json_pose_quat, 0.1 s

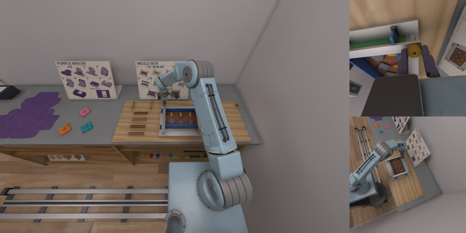R 607 259 93, 0 1 -100, 100 7 0, 26. Base. Head 0 54. Camera 13 184 741, 59 0 -81, 0 -100 0
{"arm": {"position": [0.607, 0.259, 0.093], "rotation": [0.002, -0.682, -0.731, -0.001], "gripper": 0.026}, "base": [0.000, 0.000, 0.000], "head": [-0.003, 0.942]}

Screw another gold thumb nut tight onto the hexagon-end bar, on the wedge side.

{"arm": {"position": [0.608, 0.265, 0.093], "rotation": [-0.001, -0.836, -0.548, 0.001], "gripper": 0.016}}
